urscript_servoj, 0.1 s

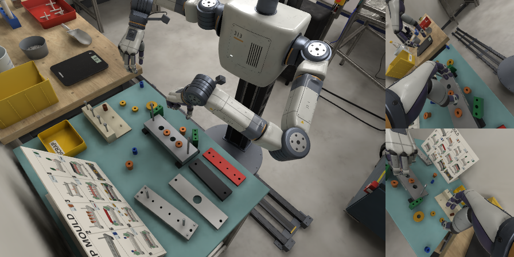R joints 79 87 -57 134 85 -75 33, 419 -306 1066, 1 0 -100, 96 26 1, 40, tips 15 19 124, 24 74 126, 6 75 125, -10 40 66, -21 39 59. L joints 71 18 -62 101 92 -81 -27, 438 -65 996, 0 0 -100, 25 97 1, 50, tips 15 -14 124, 23 -79 125, 6 -79 125, -10 -40 66, -21 -39 60. Torso joints 662. Base. Camera 932 324 1709, -50 -34 -79, -61 79 5
servoj([1.3763, 1.5228, -0.9930, 2.3356, 1.4805, -1.3018, 0.5784]) # right
rq_move(148) # right
set_thumb([0.015, 0.019, 0.124]) # right
set_index([0.024, 0.074, 0.126]) # right
set_middle([0.006, 0.075, 0.125]) # right
set_ring([-0.010, 0.040, 0.066]) # right
set_little([-0.021, 0.039, 0.059]) # right
servoj([1.2416, 0.3090, -1.0814, 1.7570, 1.6047, -1.4197, -0.4638]) # left
rq_move(123) # left
set_thumb([0.015, -0.014, 0.124]) # left
set_index([0.023, -0.079, 0.125]) # left
set_middle([0.006, -0.079, 0.125]) # left
set_ring([-0.010, -0.040, 0.066]) # left
set_little([-0.021, -0.039, 0.060]) # left
set_torso([0.662])
set_base([0.000, 0.000, 0.0000])

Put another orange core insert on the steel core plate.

servoj([1.3702, 1.5289, -0.9975, 2.3408, 1.4743, -1.2937, 0.5806]) # right
servoj([1.1697, 0.3279, -1.1424, 1.7524, 1.5772, -1.3591, -0.5546]) # left
set_index([0.024, -0.079, 0.125]) # left
set_little([-0.021, -0.039, 0.059]) # left
set_base([0.000, 0.000, -0.0002])
